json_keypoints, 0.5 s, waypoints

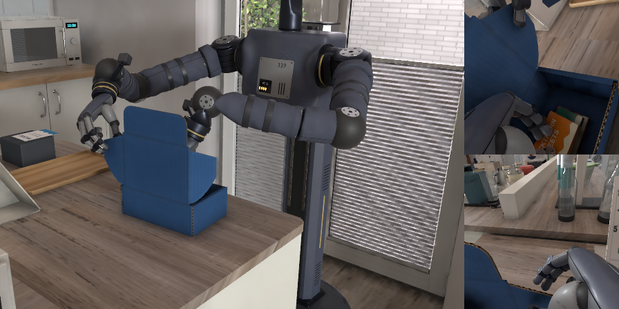R 683 -60 1037, 3 65 -76, 100 -4 0, 26, tips 15 27 124, 24 67 125, 6 67 125, -10 40 66, -22 39 60. L 599 66 933, -13 7 -99, -88 46 14, 13, tips 15 -32 125, 23 -58 124, 6 -61 124, -10 -40 66, -22 -39 59. Base. Camera 1328 833 1379, -73 -60 -32, -64 77 2
{"right": {"points": [680.1, -137.0, 1128.3, 660.4, -58.6, 1036.7, 706.0, -60.4, 1036.7], "thumb": [14.9, 26.6, 124.3], "index": [23.6, 67.2, 125.1], "middle": [6.4, 67.2, 125.4], "ring": [-9.8, 40.5, 66.3], "little": [-21.5, 39.2, 59.7]}, "left": {"points": [613.9, 58.0, 1052.2, 584.2, 73.6, 935.9, 612.9, 58.6, 931.1], "thumb": [14.7, -31.9, 124.6], "index": [23.3, -58.2, 124.3], "middle": [6.4, -61.1, 124.5], "ring": [-9.7, -40.3, 65.9], "little": [-21.6, -39.3, 59.2]}, "base": [0.0, 0.0, 0.000]}

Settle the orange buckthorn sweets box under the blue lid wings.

{"right": {"points": [657.2, -145.0, 1122.9, 640.7, -64.1, 1032.9, 685.8, -67.9, 1032.6], "thumb": [15.1, 26.9, 124.3], "ring": [-9.9, 40.5, 66.5], "little": [-20.9, 39.2, 58.8]}, "left": {"points": [614.3, 58.8, 1040.0, 578.8, 77.1, 924.9, 615.7, 58.0, 918.2], "thumb": [14.6, -31.6, 124.7], "index": [25.3, -72.7, 127.5], "middle": [6.5, -65.5, 127.7], "ring": [-9.8, -40.4, 65.5], "little": [-21.4, -39.3, 58.9]}, "base": [0.0, 0.0, -0.001]}
